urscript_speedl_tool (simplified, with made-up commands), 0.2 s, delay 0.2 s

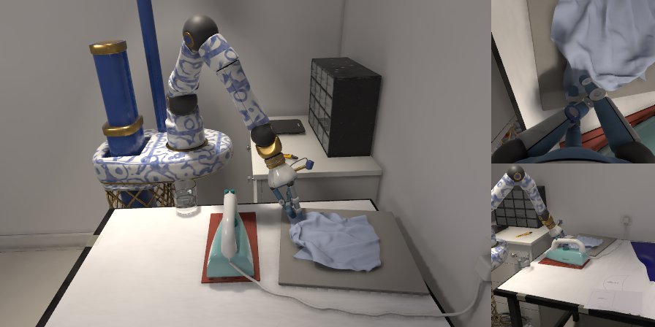R 133 577 835, 37 88 -30, -62 0 -78, 29, tips 0 34 130, 13 13 156, -12 8 155. Camera 618, -2 45 90, 100 4 0

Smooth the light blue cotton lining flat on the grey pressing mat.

speedl(in_tool([-0.036, -0.034, -0.019, 0.00, 0.00, 0.00]), a=5)
rq_move(197)
set_thumb([0.000, 0.000, 0.000])
set_index([0.000, 0.000, 0.000])
set_middle([-0.006, -0.003, 0.000])
